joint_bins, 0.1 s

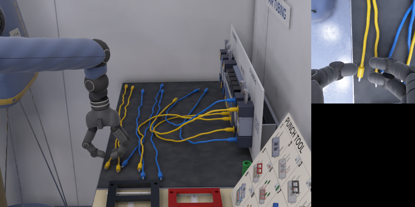R joints 112 69 -124 133 -75 -9 153, 537 -418 29, 8 -4 -100, 100 -3 8, 20, tips 0 -22 159, 15 20 160, -15 20 160. Torso joints 649. Base. Camera 773 -1792 821, -5 91 -40, 100 4 -3

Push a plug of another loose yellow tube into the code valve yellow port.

125 128 128 127 130 126 132 33 128 128 128 128 128 128 128 128 128 128 128 128 128
